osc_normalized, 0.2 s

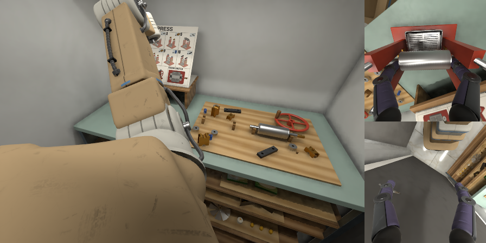R 347 -215 298, 0 0 -100, 0 100 0, 126, tips 0 -74 146, 0 74 147. L -4 767 135, 0 0 -100, -56 83 0, 107, tips 0 62 147, 0 -62 147. Base. Head 80 36. Camera 45 92 479, 14 79 -59, 99 -17 0

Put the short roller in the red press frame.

[0.000, 0.002, 0.001, 0.000, 0.000, 0.000, -1.00, 0.000, 0.000, 0.000, 0.000, 0.000, 0.000, 0.002, -0.004, -0.011, 0.005, 0.000, 0.000, -0.46, 0.000, 0.000, 0.000, 0.000, 0.000, 0.000, 0.000, 0.000, 0.000, 0.000, 0.000]
